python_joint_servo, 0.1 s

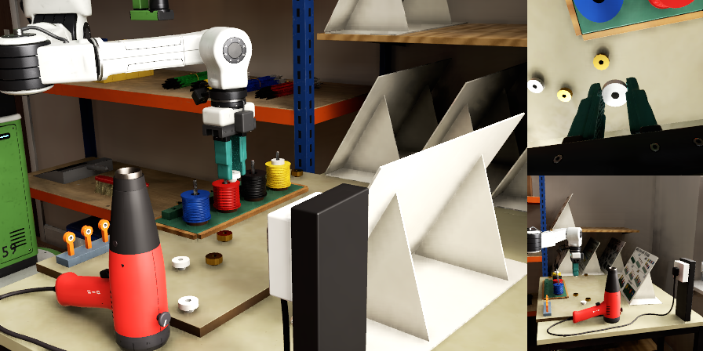R joints 52 88 -89 118 88 -92 67, 817 -8 149, 1 0 -100, 1 100 0, 28. Torso joints 359. Base. Camera 1597 -908 484, -59 76 -28, 79 61 -3
arm.servo_j([0.901, 1.528, -1.561, 2.059, 1.530, -1.599, 1.166])
arm.gripper.move(0.028)
torso.move(0.359)
base.move(0.000, 0.000, 0.000)

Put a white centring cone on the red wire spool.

arm.servo_j([0.885, 1.515, -1.558, 2.206, 1.532, -1.612, 1.328])
arm.gripper.move(0.000)
